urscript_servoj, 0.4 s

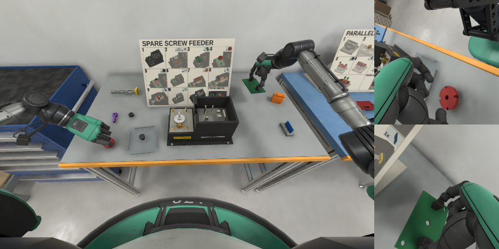R joints 53 41 -36 70 51 -64 3, 639 -329 1016, 1 -2 -100, 99 15 1, 54, tips 15 -1 124, 15 93 126, 6 44 64, -10 41 58, -21 41 52. L joints 17 81 -34 102 118 -70 -116, 356 327 946, 25 -11 -96, 43 90 1, 30, tips 16 -16 107, 16 -78 107, 6 -43 74, -10 -40 66, -21 -39 59. Torso joints 366. Base. Head 0 52. Camera 86 0 1415, 60 0 -80, 0 -100 0
servoj([0.9172, 0.7151, -0.6364, 1.2291, 0.8842, -1.1225, 0.0605]) # right
rq_move(113) # right
set_thumb([0.015, -0.001, 0.124]) # right
set_index([0.015, 0.093, 0.126]) # right
set_middle([0.006, 0.044, 0.064]) # right
set_ring([-0.010, 0.041, 0.058]) # right
set_little([-0.021, 0.041, 0.052]) # right
servoj([0.2939, 1.4075, -0.5952, 1.7841, 2.0596, -1.2163, -2.0292]) # left
rq_move(175) # left
set_thumb([0.016, -0.016, 0.107]) # left
set_index([0.016, -0.078, 0.107]) # left
set_middle([0.006, -0.043, 0.074]) # left
set_ring([-0.010, -0.040, 0.066]) # left
set_little([-0.021, -0.039, 0.059]) # left
set_torso([0.366])
set_base([0.000, 0.000, 0.0000])
set_head([-0.0014, 0.9072])

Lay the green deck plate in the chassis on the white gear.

servoj([0.8862, 0.8075, -0.6263, 1.6355, 0.8506, -1.3473, 0.3603]) # right
rq_move(153) # right
set_thumb([0.016, 0.021, 0.124]) # right
set_index([0.016, 0.072, 0.126]) # right
set_middle([0.006, 0.045, 0.063]) # right
set_ring([-0.011, 0.042, 0.056]) # right
set_little([-0.021, 0.041, 0.051]) # right
servoj([0.2936, 1.4099, -0.5946, 1.7857, 2.0608, -1.2154, -2.0291]) # left
set_index([0.016, -0.079, 0.107]) # left
set_ring([-0.010, -0.041, 0.066]) # left
